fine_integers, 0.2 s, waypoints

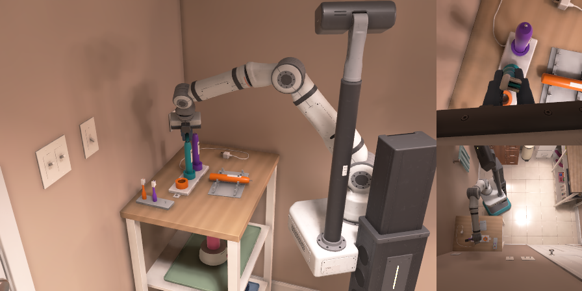R 438 534 197, 42 -5 -90, -13 -99 0, 15. Base. Camera -1044 670 884, 89 -15 -44, -18 -98 -2
43843,53425,19740,30330,-2048,6817,1513,0,0,0

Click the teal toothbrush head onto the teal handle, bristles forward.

43801,53348,18921,30327,-2041,6747,0,-2,0,0
